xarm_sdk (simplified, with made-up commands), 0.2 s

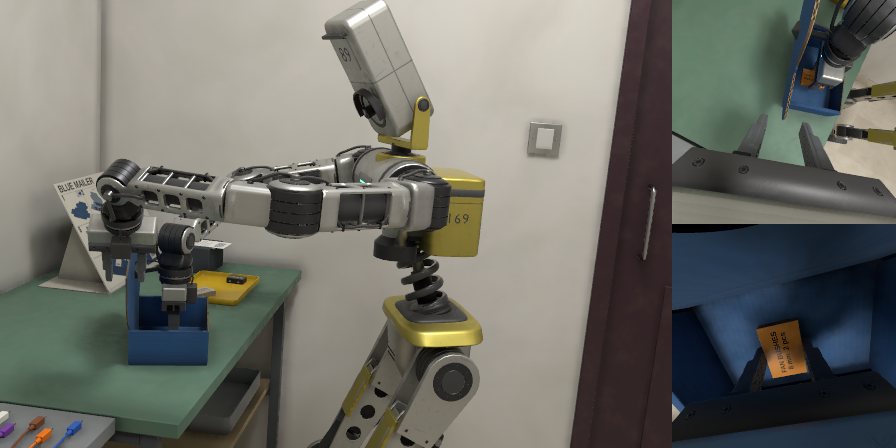R 490 -6 821, 0 0 -100, 0 -100 0, 48. L 574 161 1000, 0 -50 -87, -100 2 -1, 44. Base. Camera 457 1539 1376, -18 -96 -19, -98 17 7
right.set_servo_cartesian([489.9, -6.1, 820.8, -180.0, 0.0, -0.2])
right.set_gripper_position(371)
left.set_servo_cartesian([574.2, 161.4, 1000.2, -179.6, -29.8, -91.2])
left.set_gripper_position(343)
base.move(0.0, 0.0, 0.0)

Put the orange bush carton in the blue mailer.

right.set_servo_cartesian([490.5, -6.0, 820.4, -179.9, -0.1, -0.3])
right.set_gripper_position(294)
left.set_servo_cartesian([574.1, 161.4, 1000.4, -179.6, -29.8, -91.2])
